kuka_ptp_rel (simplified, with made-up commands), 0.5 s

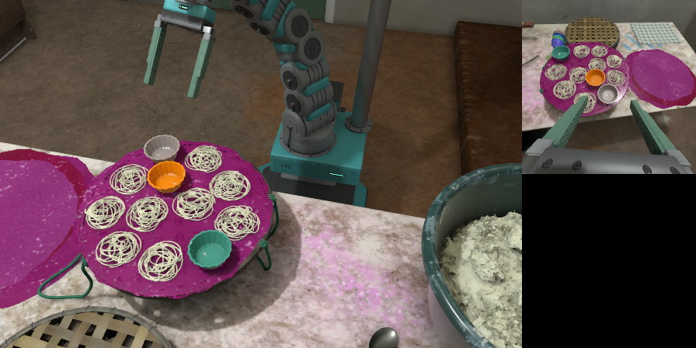R joints -53 -8 19 13 -80 34 -162, 523 -184 238, 64 -14 -75, -21 -98 0, 80. Torso joints 206. Camera 1105 135 703, -65 -18 -74, -25 97 -2

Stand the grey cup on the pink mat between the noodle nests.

END
